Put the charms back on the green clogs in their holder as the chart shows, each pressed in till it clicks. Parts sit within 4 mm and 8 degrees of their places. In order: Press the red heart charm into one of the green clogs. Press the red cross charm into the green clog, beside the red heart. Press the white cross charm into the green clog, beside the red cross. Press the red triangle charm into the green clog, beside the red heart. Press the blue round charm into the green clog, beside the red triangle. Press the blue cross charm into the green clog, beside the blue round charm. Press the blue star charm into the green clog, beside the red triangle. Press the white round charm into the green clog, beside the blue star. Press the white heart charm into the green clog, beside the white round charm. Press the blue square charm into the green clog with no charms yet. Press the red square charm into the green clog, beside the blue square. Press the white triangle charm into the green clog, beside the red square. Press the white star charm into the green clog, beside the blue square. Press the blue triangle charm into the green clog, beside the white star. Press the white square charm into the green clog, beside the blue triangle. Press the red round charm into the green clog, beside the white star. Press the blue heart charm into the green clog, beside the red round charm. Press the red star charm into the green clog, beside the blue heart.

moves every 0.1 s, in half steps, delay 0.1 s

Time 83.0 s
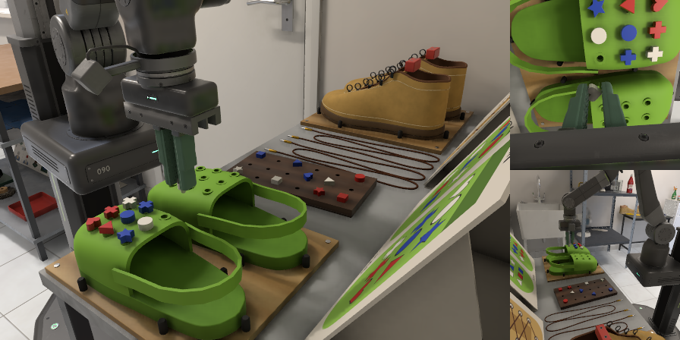C526 R470562363500600501420500560015e444440425

R476506485
hold
hold
R499498503
hold
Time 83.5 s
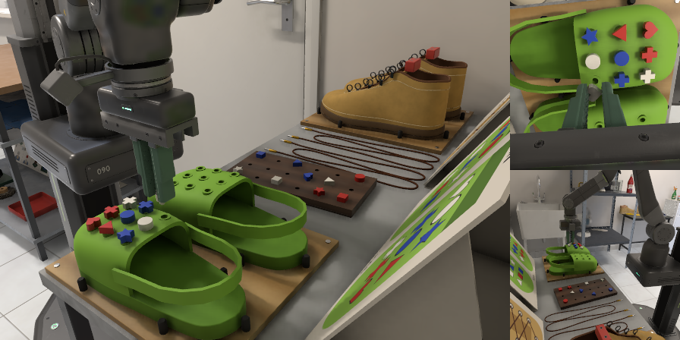C526 R467563361500600500420500561015e443440424

hold
R499498503
R501498504
hold
hold
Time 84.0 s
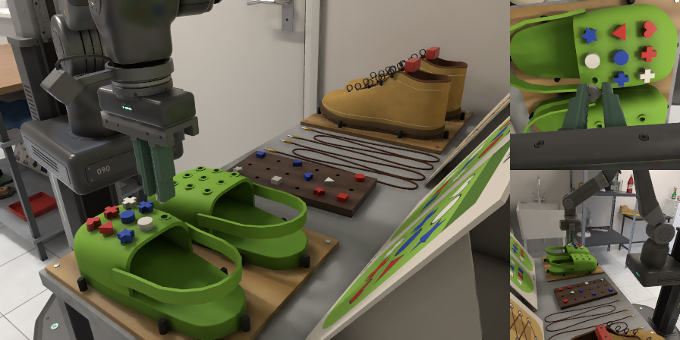C526 R467563361500600500420500561015e443440424

hold
R498514501
R497530499
R499532498
R498526501
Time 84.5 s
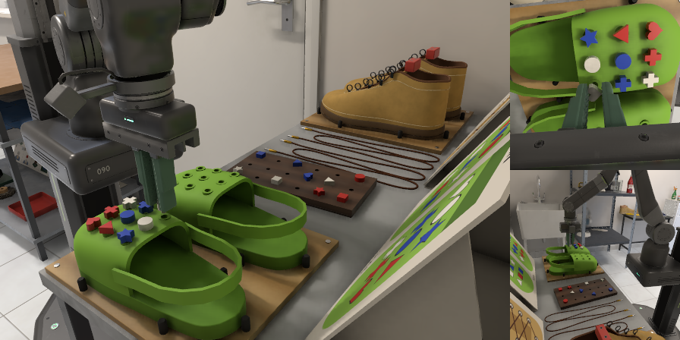C526 R467567360500600500420500561015e445442421

R499522503
R499518503
hold
hold
R498504501
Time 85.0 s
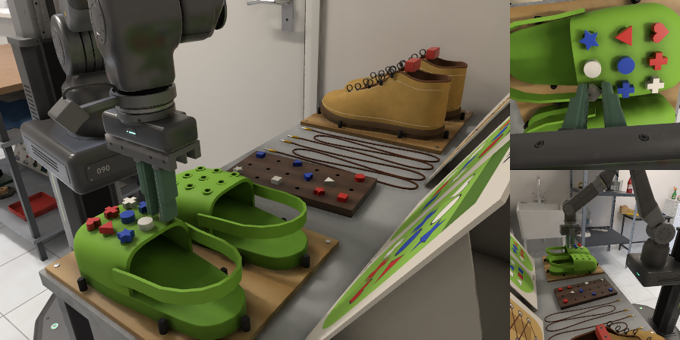C526 R467569361500600500420500561015e446443420

R498494501
R499492503
R499492503
hold
hold
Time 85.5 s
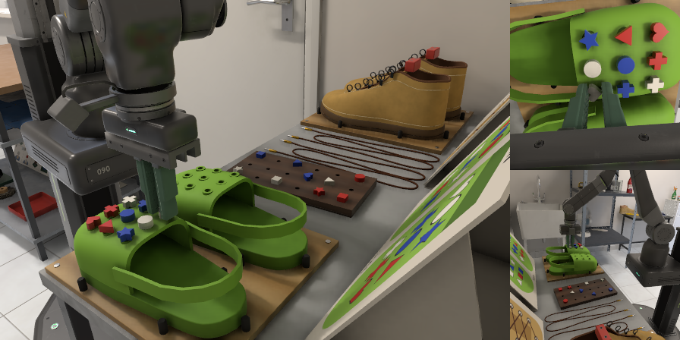C526 R467569361500600500420500561015e445443421

R498500501
R498504501500500500510
R498502501500500500505
hold
hold
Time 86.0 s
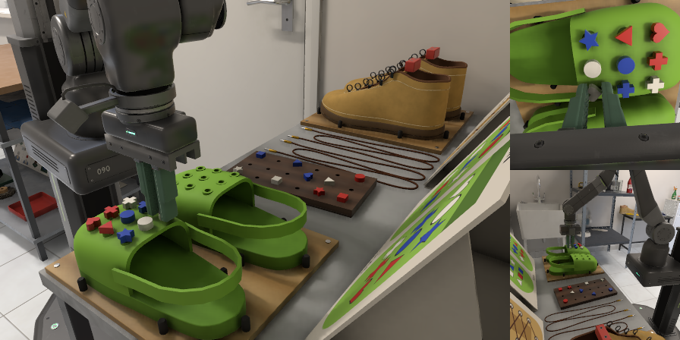C526 R466569360500600500420500561020e446443420

R499498503
R499488503
R502478506
R511476531
R522482562500498500505
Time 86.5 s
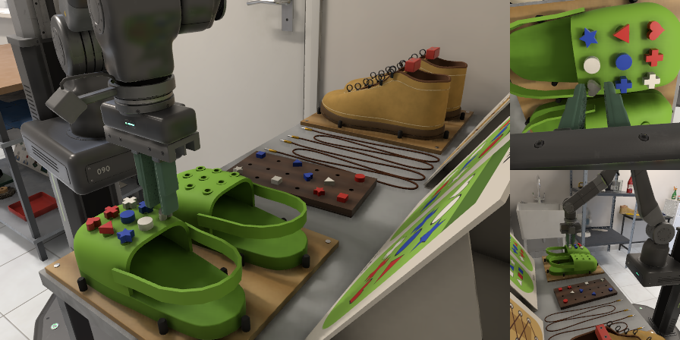C526 R467566363500600500421500561020e445441424

R530486586
R535492597500498500500
R537496603
R537500603502498499500
R537504603502496499500
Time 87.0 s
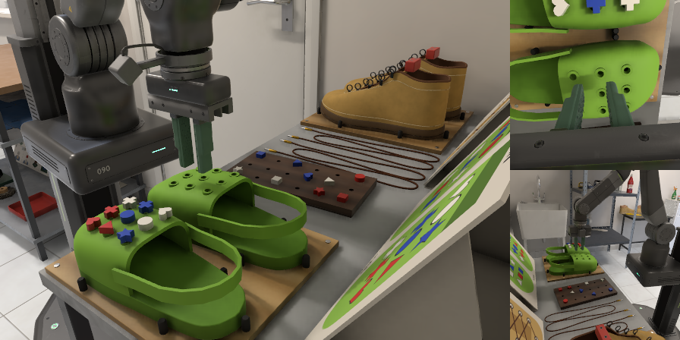C526 R477564388500600500419500559025e445435439

R537508603
R537510603500498500500
R537512603
R536514601502498499500
R536518601502496499500
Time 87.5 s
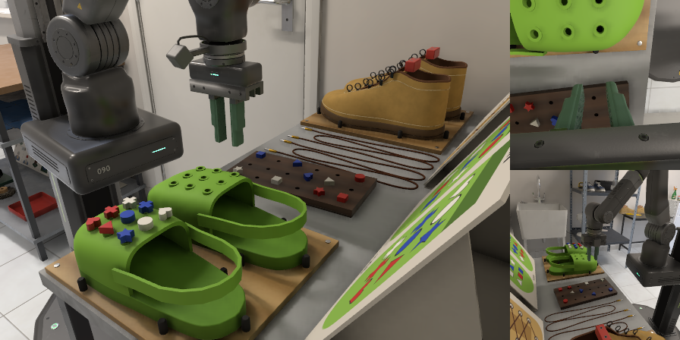C526 R487567415500600499418500557025e448433452

R536524598
R535530597502498499500
R532538589502498499500
R530544578502498499500
R520548556502498499500
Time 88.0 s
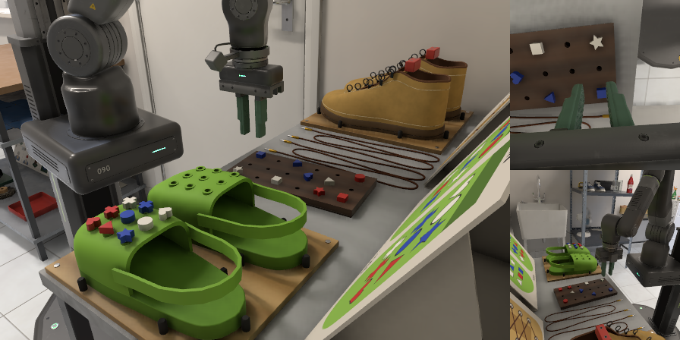C526 R496576440500600499417500556025e458436462

R510544534502498499500
R504526514
hold
R499500498
hold
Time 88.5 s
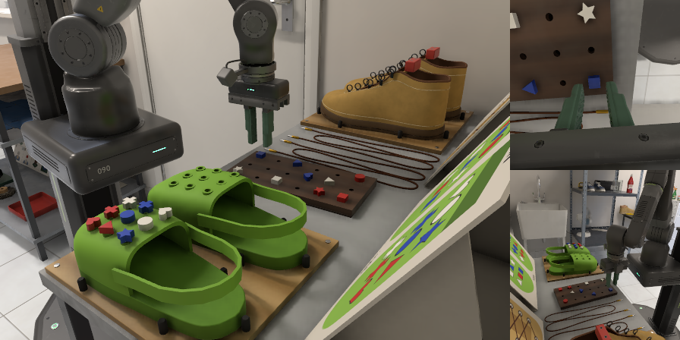C526 R498582444500600500416500555025e465439464

hold
hold
hold
R499500498
hold
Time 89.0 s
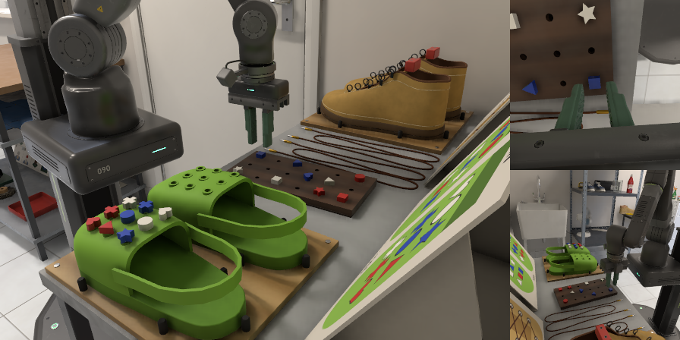C526 R498583444500600500416500555025e465439464

hold
hold
R499516498
R500532500
R498532501
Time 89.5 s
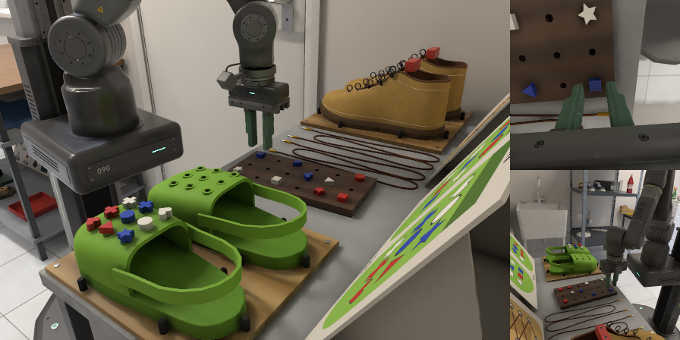C526 R498586444500600500416500555025e469442463

R498518501
R497508499
hold
hold
R497498499500500500475
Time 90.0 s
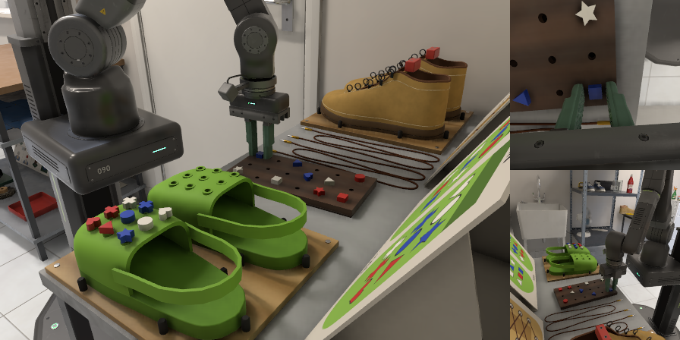C526 R498589444500600500416500555025e472443463

hold
hold
R500500500
hold
hold
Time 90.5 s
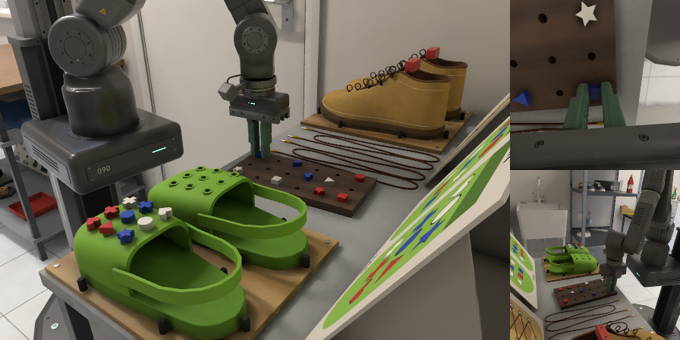C526 R498589444500600500416500555014e472443463

R497496499
R497486499
R496470498
R492450488
R485434474500502500500
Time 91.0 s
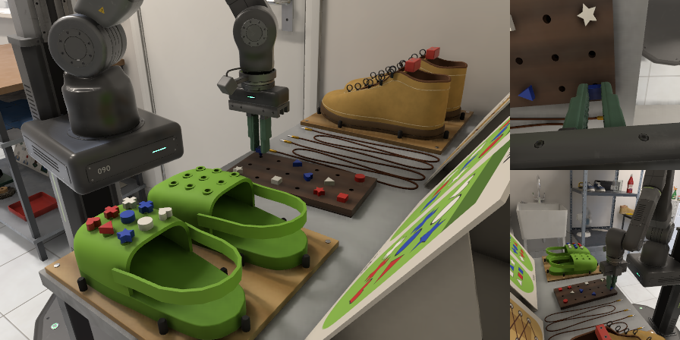C526 R497583443500600500416500555013e465439463

R470428451
R458434429500502500500
R449446416500504500500
R446458408
R444468405498502501500
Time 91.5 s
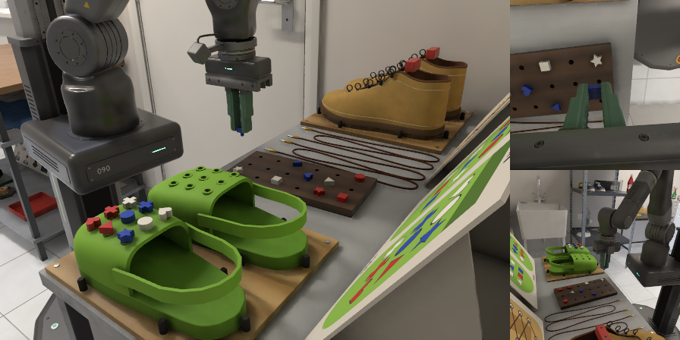C526 R486567425501600501418500557013e446431456

R443476403499502503500
R442484402498504501500
R442490402
R444498405498502501500
R449504412499502503500
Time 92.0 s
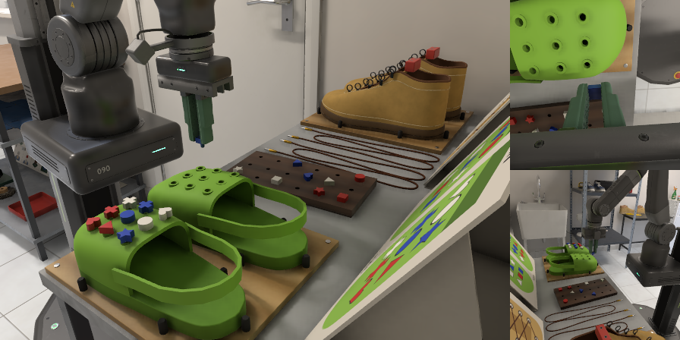C526 R472563399501600501419500559013e439431446

R460510428498504501500
R470512448
R484508472
R494504492
R498500501498500501500
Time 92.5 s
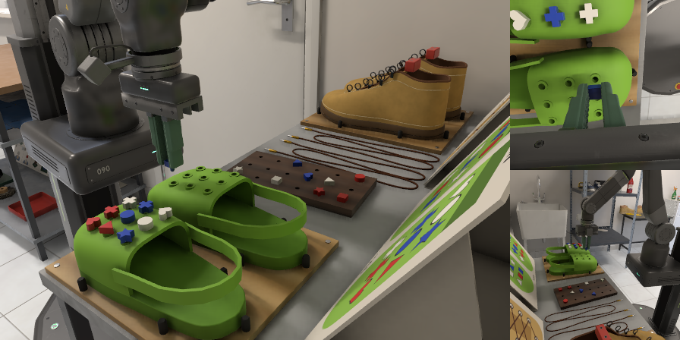C526 R465565387500600500420500560013e440433439

R499500503
hold
hold
hold
hold
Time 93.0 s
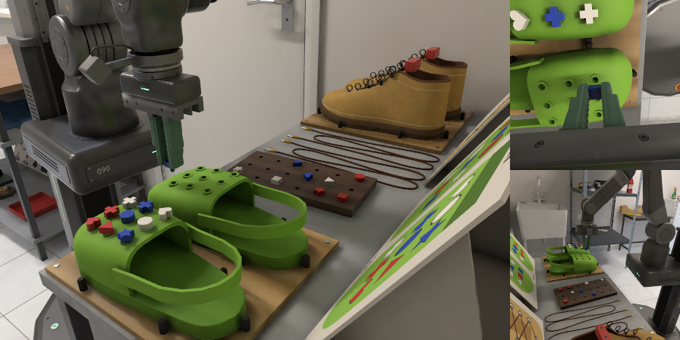C526 R465565387500600500420500560013e440433439

R499500503
hold
hold
hold
R498514501
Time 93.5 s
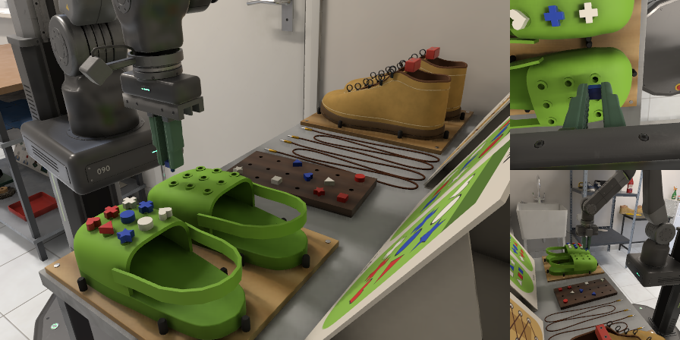C526 R465565387500600500420500560013e440433439

R497528499
R497532499
R498528501
R500522500
R500518500
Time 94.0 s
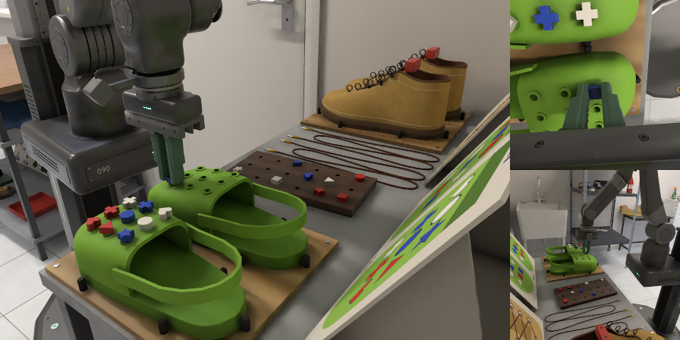C526 R465572387500600500420500560013e444436434

R498516501
R498514501
R498504501
R499494503
R499492503
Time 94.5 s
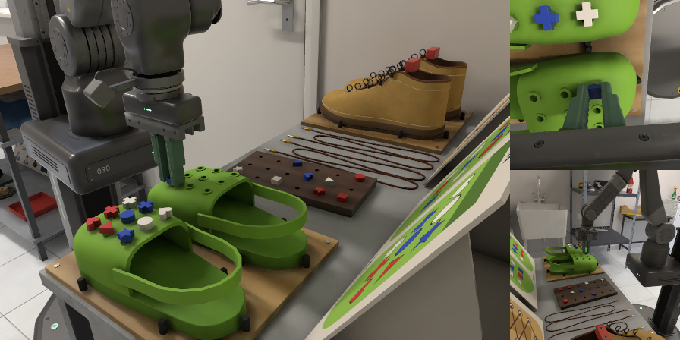C526 R465572387500600500420500560013e444436434

hold
R500496500
hold
hold
R498500501
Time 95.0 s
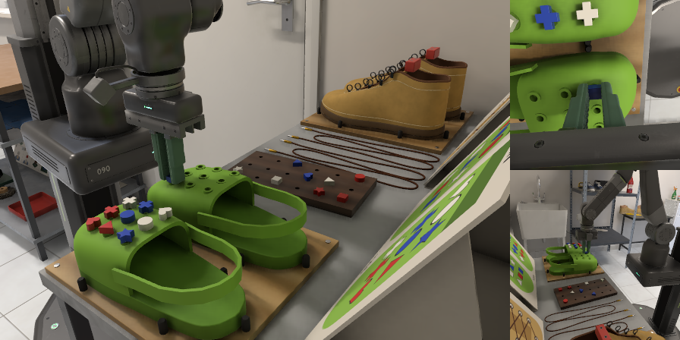C526 R465571387500600500420500560013e444436435

R498504501500500500510
R499504503500500500505
hold
hold
R500498500
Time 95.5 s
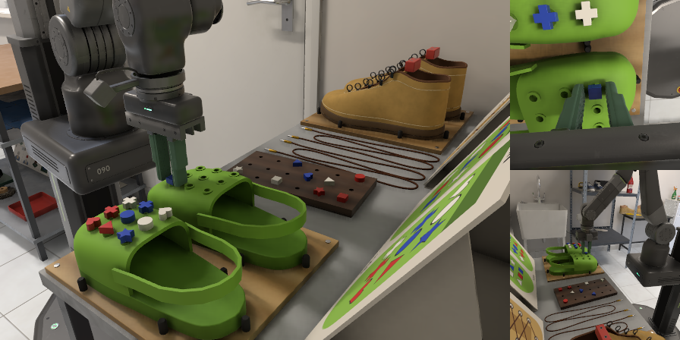C526 R465572387500600500420500560019e444436434

R500488500
R504476502
R529472507
R561474512500498500506
R589482518
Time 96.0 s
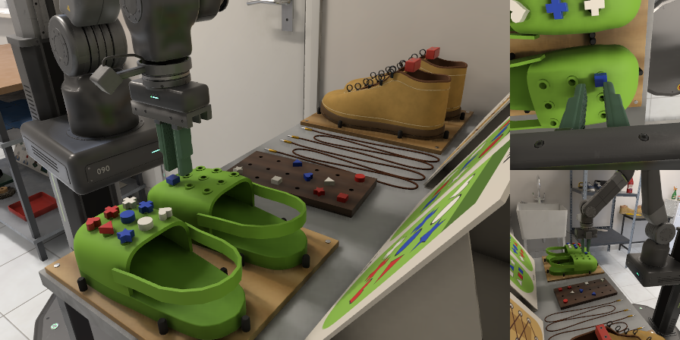C526 R471566388500600500420500560018e444435438

R604490520500498500500
R610498521501496497500
R609504519
R607510520500498500500
R609516519500498500500
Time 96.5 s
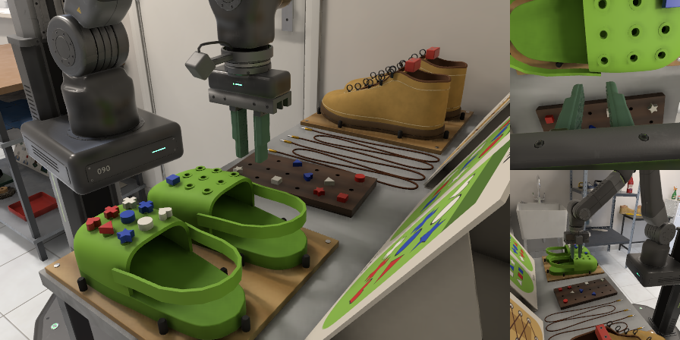C526 R500566393499600500419500558024e458440440

R607524520501496497500
R604532520
R593542517500498500500
R579550515500498500500
R553550511501496497500
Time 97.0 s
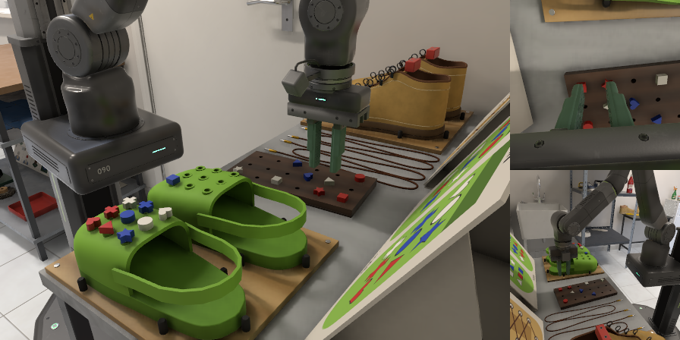C526 R527576398499600500417499556024e477452439

R529544507
R511526502
hold
hold
hold
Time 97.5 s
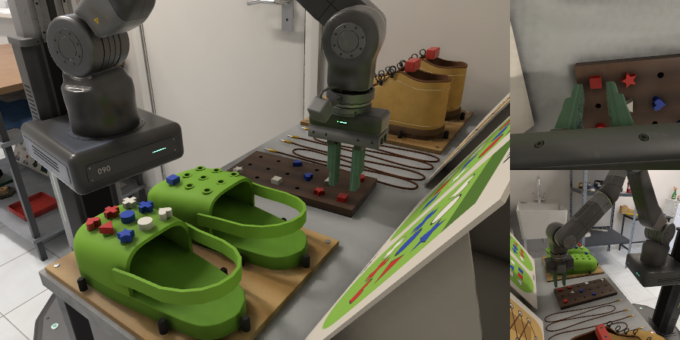C526 R531583399500600500416500555024e481456438

hold
hold
hold
R497498499
hold
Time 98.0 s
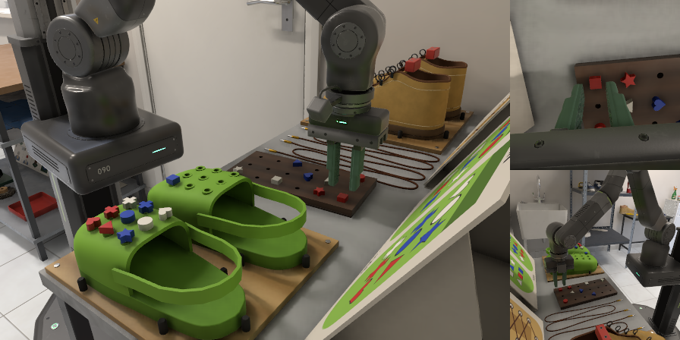C526 R531583399500600500416500555024e481456438

hold
hold
R498514501
R497530502
R496530501
